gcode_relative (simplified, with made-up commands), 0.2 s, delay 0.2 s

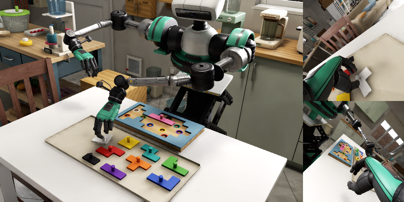R 384 -427 163, 5 27 -96, 18 95 27, 26, tips 15 26 124, 23 67 125, 7 67 125, -9 40 66, -21 39 59. L 626 -143 50, 7 0 -100, -99 -8 -7, 26, tips 15 -26 125, 24 -67 125, 7 -67 126, -9 -40 66, -21 -39 59. Base. Camera 1394 571 737, -75 -47 -46, -55 84 3

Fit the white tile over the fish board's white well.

T1 G91 G1 X0.0 Y0.0 Z0.0 A0.0 B0.0 C0.0 S26.2
T2 G91 G1 X0.2 Y-0.2 Z-6.3 A-0.2 B0.1 C0.0 S7.6
T2 M100 (thumb) 0.1 -3.3 0.0
T2 M100 (index) -1.0 4.2 0.1
T2 M100 (middle) 0.0 4.0 0.1
